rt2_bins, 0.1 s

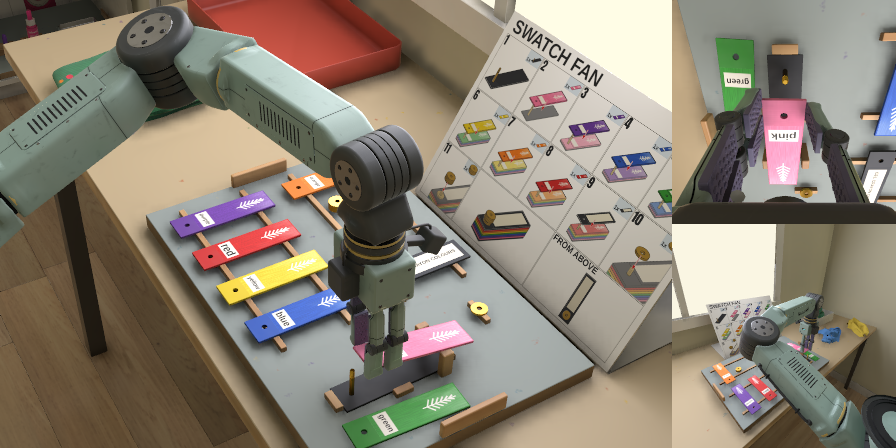R 539 -405 96, 1 -1 -100, 27 96 0, 39. Base. Camera -49 -916 903, 56 54 -63, 70 -71 1

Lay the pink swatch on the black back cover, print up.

0 123 129 127 129 128 127 192 128 128 128
